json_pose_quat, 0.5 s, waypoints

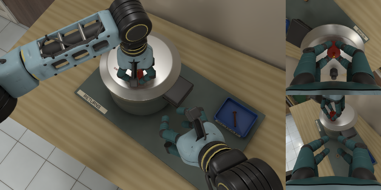R 510 -18 273, 36 65 -67, 87 -49 0, 20, tips 19 -18 131, 19 18 131, -19 18 131, -19 -18 131. L 598 140 205, 0 0 -100, -51 86 0, 5, tips 19 11 129, 19 -10 130, -19 -6 130, -19 9 130. Base. Camera 344 -61 807, 32 24 -92, 52 -86 -5
{"right": {"position": [0.510, -0.018, 0.273], "rotation": [0.206, -0.789, -0.460, -0.351], "gripper": 0.020, "thumb": [0.019, -0.018, 0.131], "index": [0.019, 0.018, 0.131], "middle": [-0.019, 0.018, 0.131], "ring": [-0.019, -0.018, 0.131]}, "left": {"position": [0.598, 0.140, 0.205], "rotation": [0.002, -0.263, 0.965, 0.000], "gripper": 0.005, "thumb": [0.019, 0.011, 0.129], "index": [0.019, -0.010, 0.130], "middle": [-0.019, -0.006, 0.130], "ring": [-0.019, 0.009, 0.130]}, "base": [0.000, 0.000, 0.000]}

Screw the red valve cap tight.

{"right": {"position": [0.509, -0.018, 0.274]}, "left": {"position": [0.597, 0.141, 0.207], "rotation": [-0.002, 0.342, 0.940, 0.001], "gripper": 0.000, "thumb": [0.018, 0.003, 0.125], "index": [0.019, 0.008, 0.121], "middle": [-0.019, 0.012, 0.120], "ring": [-0.019, -0.010, 0.120]}}
